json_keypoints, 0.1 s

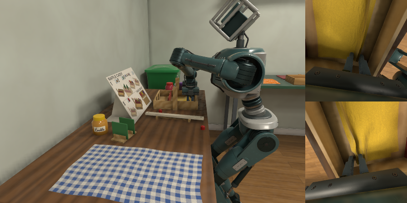R 299 -359 824, 1 0 -100, 100 6 1, 16. L 285 -147 823, 1 -1 -100, -100 -7 -1, 17. Base. Camera 239 1148 1248, 22 -93 -30, -97 -22 -3
{"right": {"points": [298.1, -359.1, 943.8, 280.9, -359.5, 823.7, 316.6, -357.5, 823.9]}, "left": {"points": [284.3, -146.7, 943.1, 266.8, -148.7, 823.0, 303.7, -146.3, 823.3]}, "base": [0.0, 0.0, 0.000]}

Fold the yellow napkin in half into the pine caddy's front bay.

{"right": {"points": [298.3, -359.3, 943.8, 279.3, -359.9, 823.7, 318.6, -357.6, 823.9]}, "left": {"points": [284.5, -146.9, 943.7, 265.6, -148.8, 823.6, 305.1, -146.3, 823.9]}, "base": [-0.1, 0.1, 0.000]}
